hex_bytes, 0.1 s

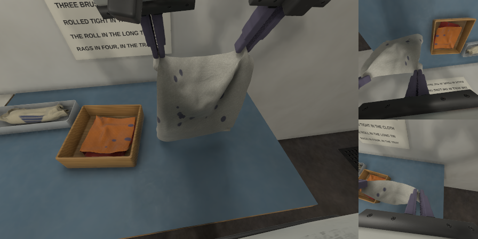R 147 170 364, -14 88 45, 98 6 17, 10. L -45 168 337, 0 87 50, -99 6 -11, 2. Base. Head -10 50. Camera 519, 0 76 64, 100 0 0

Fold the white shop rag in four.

800800800800800800F0A800800800800800800F8C800800800800800
